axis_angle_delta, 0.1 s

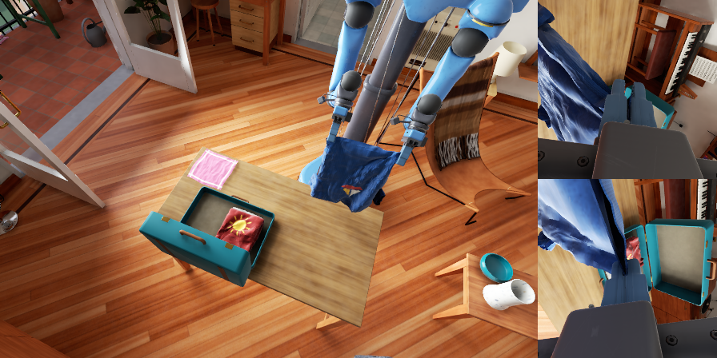R 540 -137 470, 70 3 -71, 72 0 70, 3. L 540 135 471, 70 -3 -71, 71 0 70, 8. Base. Camera 1307 -118 1310, -50 -17 -85, -39 92 4

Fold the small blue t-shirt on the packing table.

right position: -1.6 0.1 -1.9; rotation: 0.01 0.91 0.41 1.2; gripper: 0.6
left position: -1.7 0.1 -2.0; rotation: 0.15 0.99 0.00 1.6; gripper: 0.6
base: 0.0 0.0 0.0
